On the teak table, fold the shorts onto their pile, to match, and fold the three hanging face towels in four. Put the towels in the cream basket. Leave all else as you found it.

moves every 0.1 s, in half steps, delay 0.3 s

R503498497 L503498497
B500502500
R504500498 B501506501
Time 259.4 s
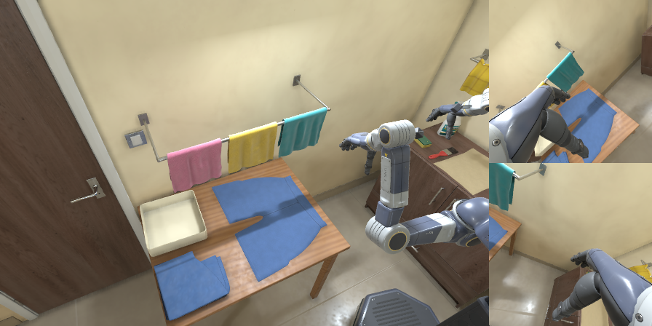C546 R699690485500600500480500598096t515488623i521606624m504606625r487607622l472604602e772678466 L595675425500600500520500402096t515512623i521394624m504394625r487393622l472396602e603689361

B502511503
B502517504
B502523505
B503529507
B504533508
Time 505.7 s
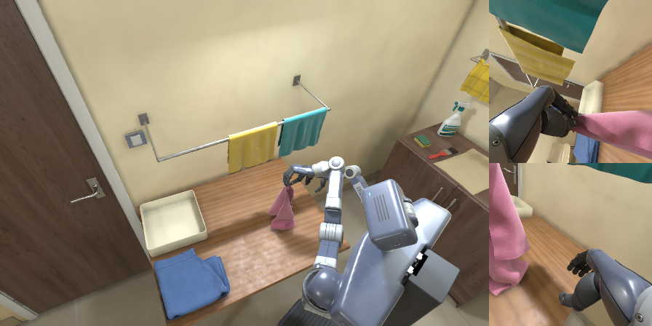C546 R590806502464593490429480567047t515516624i521578626m504577625r488578621l472581610e661799431 L548762470443578472577538449001t516463625i522448626m504447625r488453622l472451609e583757399

R494504489507500496500 L469546468
R494506489504500496500 L471546467
R491506489504500496500 L471546467500502500500
R491504489506500497500 L471546467e493546466
R491504489504500498500 L471544467500502500500
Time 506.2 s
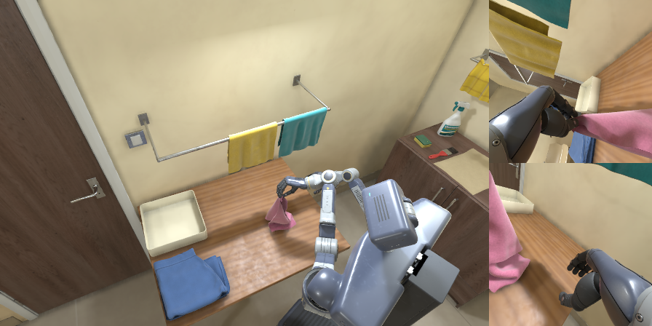C546 R588808501468595496428479566047t515516624i521578626m504577625r488578621l472581610e660800428 L541775463443578473577538448001t516463625i522448626m504447625r488453622l472451609e580773392

R490504488503498497500 L471544467500502500500
R485504486503498497500 L471546467501504499500
R481504485503500497500 L469546465504506496500
R478504482503500497500 L469546463505508494500
R477504478503498497500 L466546460505510494500
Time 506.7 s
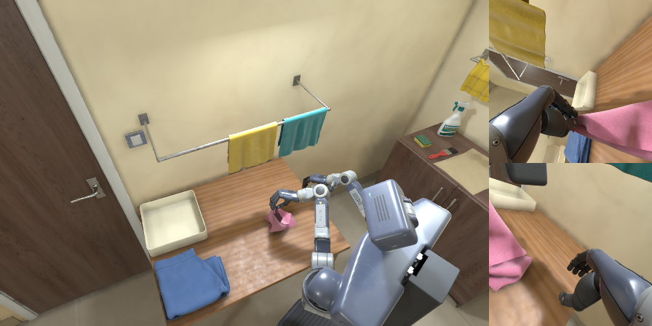C546 R586810498471596498427479565047t515516624i521578626m504577625r488578621l472581610e658802426 L532788455443578474576538447001t516463625i522448626m504447626r488453622l472451609e577786383

R474502478503498497500e496502502 L466546460507510493500
R471502478501500496500 L464544460508510491500
R470504477501500496500 L464542460510512490500
R470504474501498496500 L463542457511514488500
R468504473 L463542457511514488500
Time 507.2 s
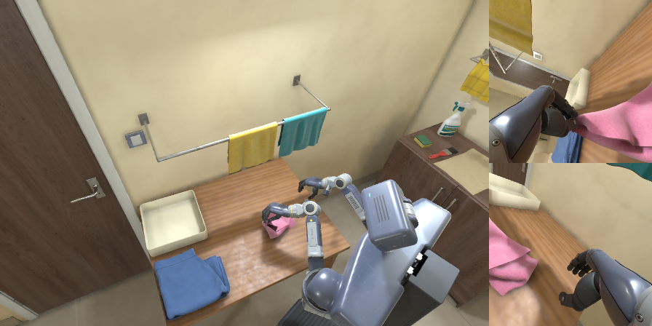C546 R579811494474597500426480564047t515516624i521578626m504577625r488578621l472581610e656803424 L524801446446582483573536442001t516463625i522448626m504447625r488453622l472451609e572799368

R467504474500500497500 L463538457511512488500
R467506474500500497500 L464534460511512488500
R467508471 L464534460511514488500
R465508470501498499500 L464532460511514486500
R462508470500498497500e490500507 L462530459514516483500
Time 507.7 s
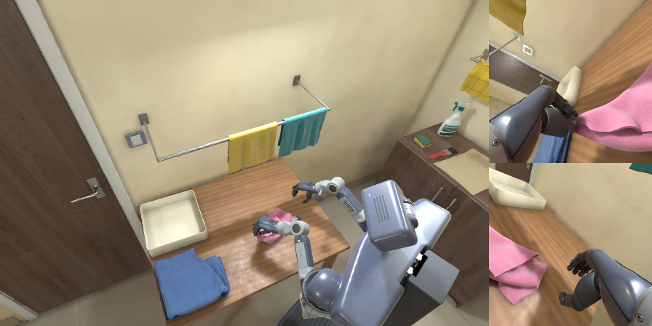C546 R571813488477597500425482563047t515516624i521578626m504577625r488578621l472581610e653804425 L514812435454589498570535437001t516463625i522447626m504447625r488453622l472451609e564807350

R461508469e490500510 L462528459515516481500
R461510466500500497500e489502506 L462528459515516481500
R461510466 L465524461515516481500t504461479
R465510470500498497500 L469518465514514483500
R474508475 L477514472511512486500
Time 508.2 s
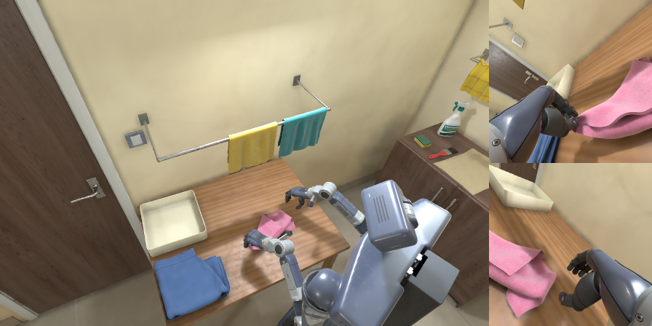C546 R561816480479598500423484562047t515516624i521578626m504577625r488578621l472581610e649805425 L504821426469594514565532431001t516463625i522447626m504447625r488453622l472451609e558810331

R483504484 L484510482508508491500
R488502489 L491506489505504494500
L497502494
hold
hold
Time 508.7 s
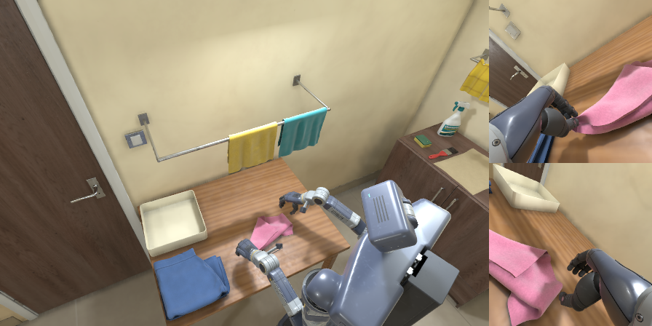C546 R553818474481598500423486562047t515516624i521578626m504577625r488578621l472581610e646805426 L498826419483595527562531428001t516463625i522447626m504447625r488453622l472451609e558809321

hold
hold
R501500499 L503500500
L504500501
hold
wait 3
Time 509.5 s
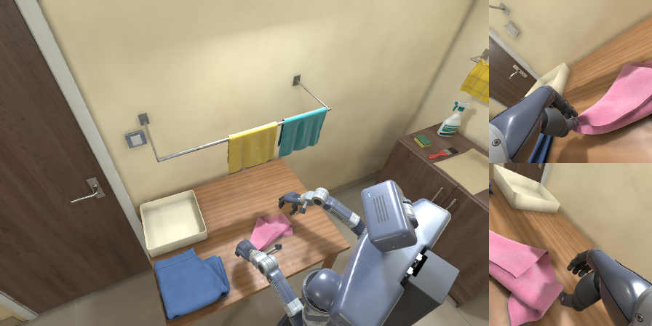C546 R553818473481598500423485562047t515516624i521578626m504577625r488578621l472581610e646806426 L498826419484595527562531428001t516463625i522447626m504447625r488453622l472451609e558809321

R497498494499500499500
R490500490
R480502481497498497500
R469502471497498494500
R459506464497498494500
R455510463496496496500
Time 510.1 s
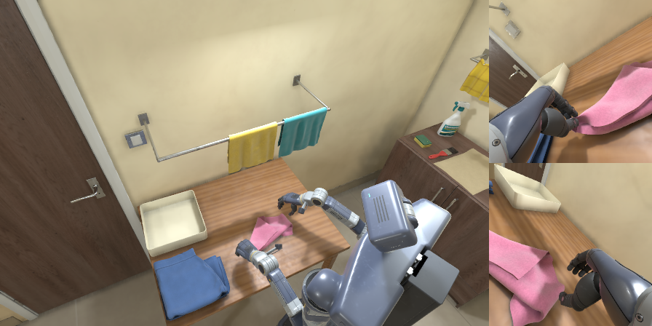C546 R551819472482598499423487562047t515516624i521578626m504577625r488578621l472581610e645805427 L498826419484595527562531428001t516463625i522447626m504447625r488453622l472451609e558809321

R455514460496496496500
R458516460497498494500e474490528
R461520463e472490523
R462522464497500497500
R468526467
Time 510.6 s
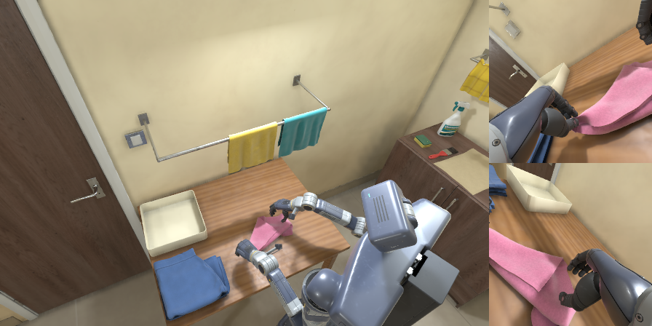C546 R540822462487599494420493560047t515516624i521578626m504577625r488578621l472581610e639803435 L498826419484595527562531428001t516463625i522447626m504447625r488453622l472451609e558809321

R475526474499500499500
R484520482
R491512489
R497516494
R500522497
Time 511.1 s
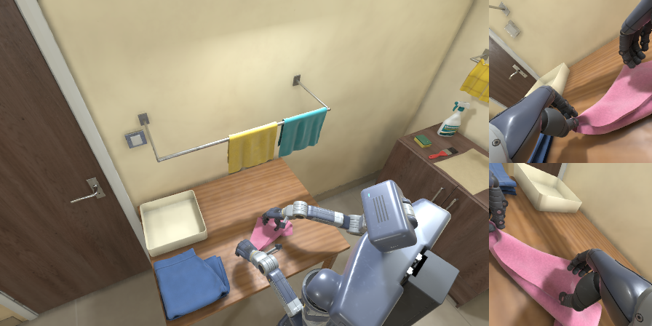C546 R531828454490599492420497560047t515516624i521578626m504577625r488578621l472581610e633802438 L498826419484595527562531428001t516463625i522447626m504447625r488453622l472451609e558809321

R501524499
R501522499
R501518499500500500500
R503516500
R503514500m500501500
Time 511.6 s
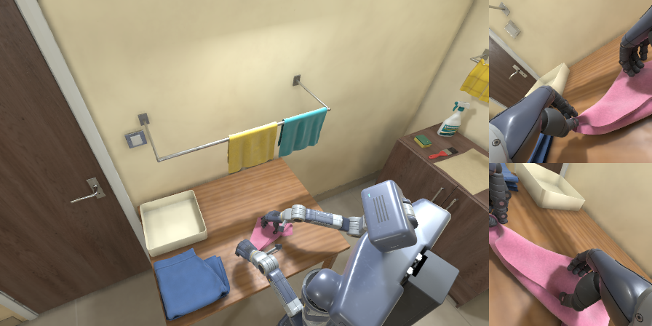C546 R530834453490599492420497560047t515516624i521578626m504577625r488578621l472581610e633803436 L498826419484595527562531428001t516463625i522447626m504447625r488453622l472451609e558809321

R501510499
R501506499t500499501
Rm500501501
hold
hold
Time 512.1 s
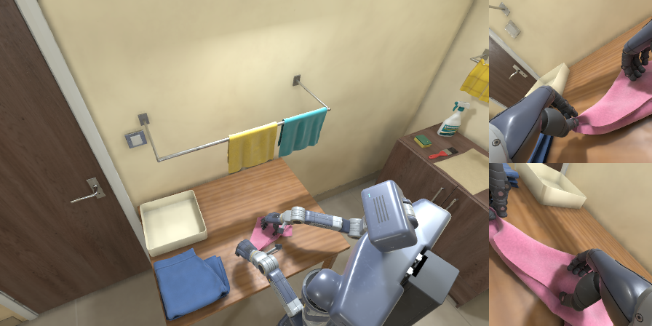C546 R530837453490599492420496560046t515517624i521578626m504577625r488578621l472581610e633804434 L498826419484595527562531428001t516463625i522447626m504447625r488453622l472451609e558809321

Rt500498500m500502501
hold
hold
Rt500497500
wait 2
Rm499502501
hold
Rt500501500i500497500m499499500r500498500
Rt500505500i500495500m500495500r500495500l500497500
Ri500495500m500494500
Rt500505500i500494500m500495500r500495500l500497499
Rt500505500i500494500m500494500r500495500l500497500
Ri500494500m500494500l500496500
Rt500505500i500493500m500494500r500495500l500495500
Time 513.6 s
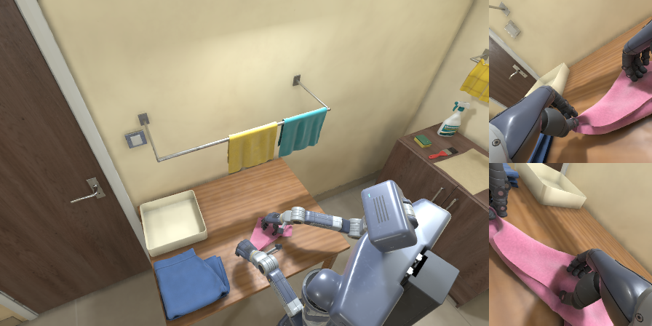C546 R530837453490599493420496560040t515519625i521574626m504573626r488574621l472578610e633804434 L498826419484595527562531428001t516463625i522447626m504447625r488453622l472451609e558809321

Rt500506500i500493500m500494500r500495500l500496500
Rt500507499i500492499m500494499r500495500l500495500
Rt500508499i500491499m500494499r500495500l500495500
Rt500503499i500492499m500494499r500495500l500495500
Ri500493499m500494499r500495500l500494500
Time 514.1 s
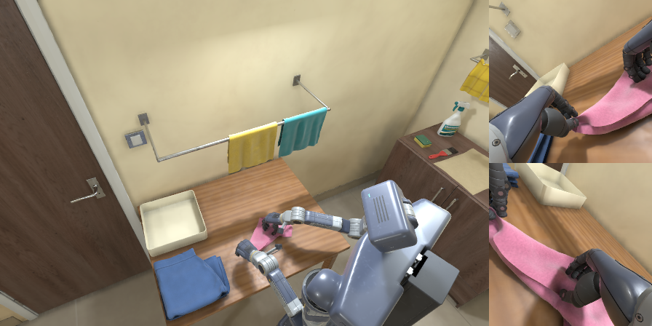C546 R530837453490599493420496560030t515522625i521567626m504567626r488566621l472572609e633804434 L498826419484595527562531428001t516463625i522447626m504447625r488453622l472451609e558809321

Ri500492499m500494499r500495500l500494500
Rt500503500m500494500r500495500l500494500
Rt500503500i500492499r500495500l501494500
Ri500492499m500494499r500494500l501494500
Ri500492499m500493499r500494500l500494500
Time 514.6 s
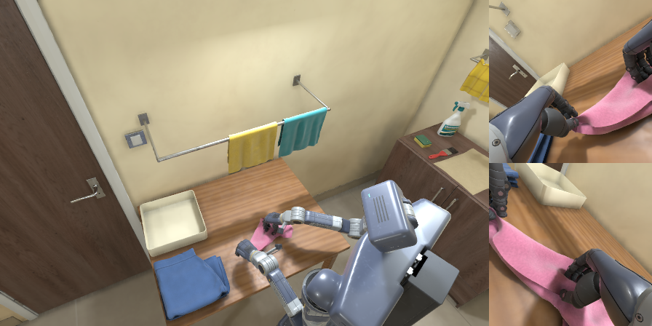C546 R530837453490599493420496560024t515521625i521559626m504562626r488559622l472563609e633804434 L498826419484595527562531428001t516463625i522447626m504447625r488453622l472451609e558809321

Ri499492498m500493499r500494499l500494500
Ri499497498m501496499r500493499l500494500
Rt501520496i499490496m501496497
Rt502535490i498483493m501492496l500497500
Rt504545482i498477489m501489494
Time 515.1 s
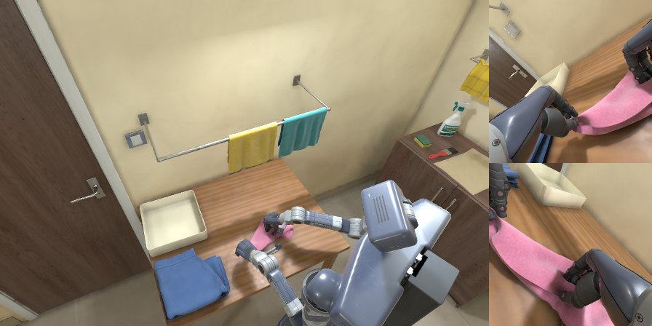C546 R530837454490599493420496560021t515519625i521553626m503556626r488552622l472553610e633804434 L498826419484595527562531428001t516463625i522447626m504447625r488453622l472451609e558809321

Ri499478490
Rm500489495
Rt504537483i499478489
Rt504538483i498478489m500488495
Rm501488495
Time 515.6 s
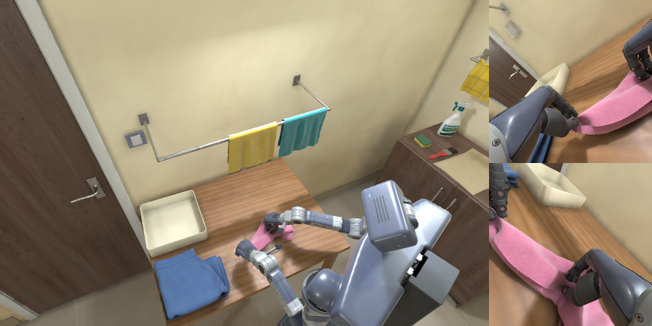C546 R530837453490599493420496560008t516530624i520550625m505555625r487550622l472549610e633804434 L498826419484595527562531428001t516463625i522447626m504447625r488453622l472451609e558809321

Rt504539483m502488495
Rt504539482m502487494
R503502500
R503496500500500500500t504540482
R504484498501500501500
R506472500503500503500m501487494
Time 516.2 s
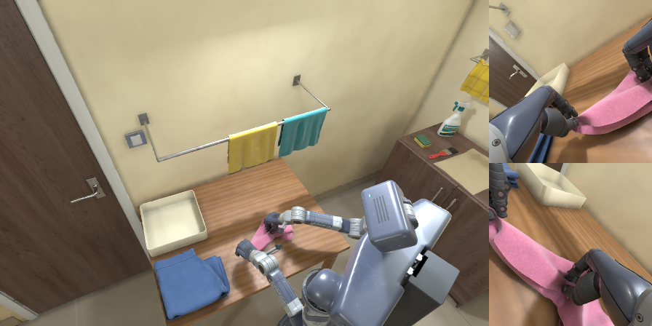C546 R530837453490599493420496560006t516530624i521549625m504553626r487549622l472549610e633804434 L498826419484595527562531428001t516463625i522447626m504447625r488453622l472451609e558809321

R508464500503500506500i497477488m501486493e507498504
R508460500504500507500t504540481
R511460500504500507500
R511464497504500507500m504487494
R510470498506500505500
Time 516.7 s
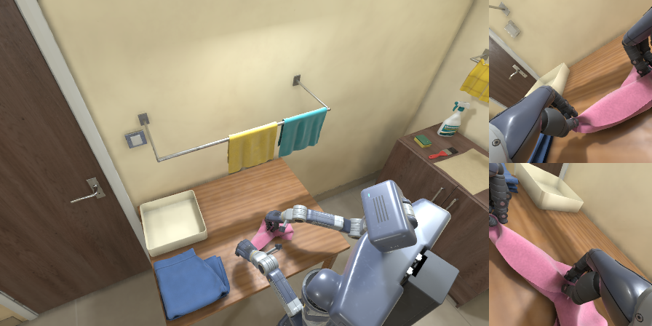C546 R531832454488599494420494560005t516531624i521549625m502552626r487549622l472549610e634804434 L498826419484595527562531428001t516463625i522447626m504447625r488453622l472451609e558809321

R507480498504500504500t504540481m502486493
R506490500
hold
hold
hold
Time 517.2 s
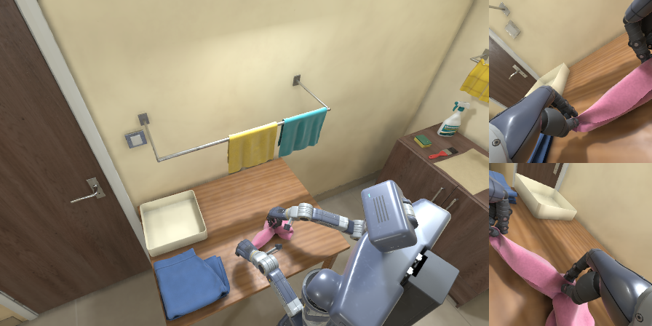C546 R533823454482598498421486559004t516531624i522549625m507551626r487548622l472549610e636805432 L498826419484595527562531428001t516463625i522447626m504447625r488453622l472451609e558809321

hold
R501496499t504540482
R501492499t503534486i497483492m501490494r500501500l500502500
R503490500t501519494i499497498m501500497r500507500l500507500
R503490500t500505499i499510501m500508499r500510500l499515501
R501490499t499502500i499509500m500508499l500509500
R501492499t499500500i499508499m500505499r500508500l501505499
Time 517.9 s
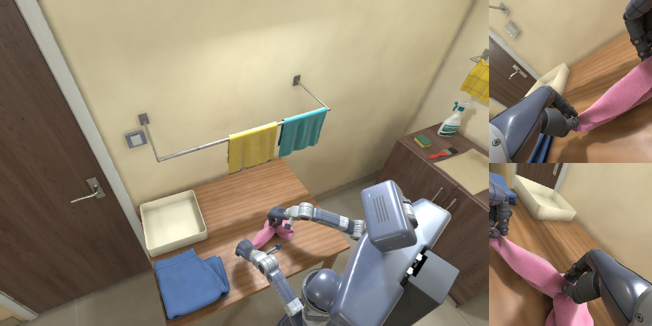C546 R533822454482598498421486559005t516531625i522550626m503552627r487549622l472550610e636805432 L498826419484595527562531428001t516463625i522447626m504447625r488453622l472451609e558809321

R501494499i499505498m500503499r500504500l501502499
Ri500502499m500501500
Ri500499500m500499500
hold
hold
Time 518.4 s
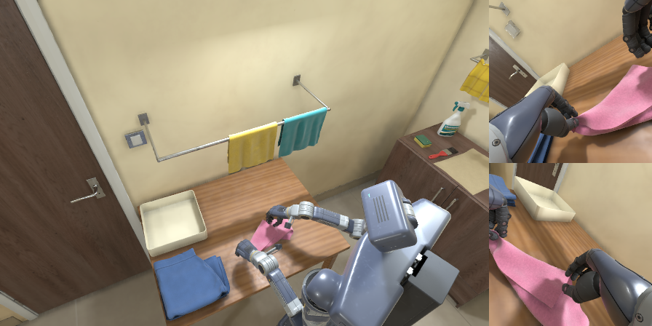C546 R533820454482598498421486559014t515533624i521562625m504562625r487561622l473562609e636804433 L498826419484595527562531428001t516463625i522447626m504447625r488453622l472451609e558809321

hold
R504498501t500495500i500504500m500504500r500505500l500505500 L503498500
R510496507t500487500i500513500m500513500r500510500l500513500 L504494501499500501500
R519492512499500501500t500480500i500520500m500520500r500515500l498520500 L506488503
R525488518497502503500t500478500i500522500m500517501r500519500l499522500 L507484507497498503500
R533486523497502503500m500515500l501514499 L512478511496494504500
